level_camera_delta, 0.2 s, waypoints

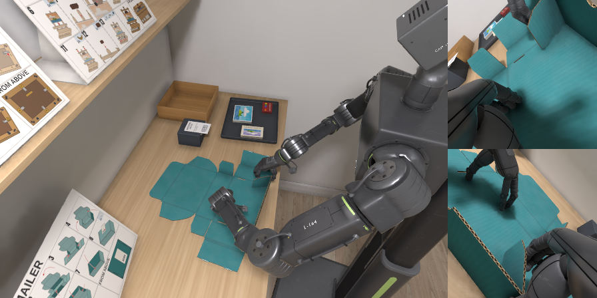R 178 910 790, 0 100 0, -99 0 14, 40, tips 10 9 105, 18 60 105, 4 63 106, -10 64 102, -23 71 92. L 25 950 678, 0 100 2, -12 2 -99, 81, tips 13 7 103, 18 -89 104, 4 -90 105, -11 -90 102, -24 -88 86. Base. Camera 1763, 1 69 73, 100 -1 0

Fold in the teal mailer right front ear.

R499500460500516500495t503500500i500500500m500490500r500492500l500493500 L501509498498500499499t500500499m501502502 B500500500
